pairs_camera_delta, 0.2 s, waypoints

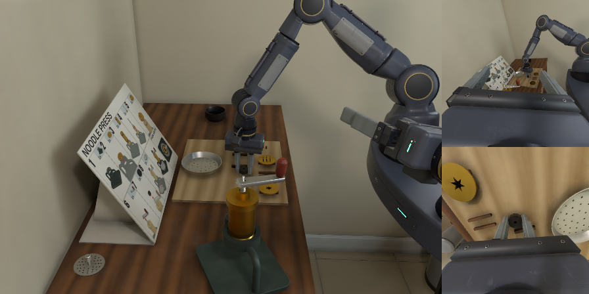R 72 69 1305, 0 87 50, -97 -11 21, 27. L 233 -37 615, -39 -39 83, 88 9 46, 110. Base. Camera 731, 0 -87 -50

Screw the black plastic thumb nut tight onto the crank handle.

R: position x=+0 y=-38 z=-33 rotation rx=+0.1 ry=-5.7 rz=+0.6 grip=-10 | L: position x=+0 y=+0 z=+0 rotation rx=+0.0 ry=+0.0 rz=+0.1 | base forward=+0 left=+0 turn_left=+0.0
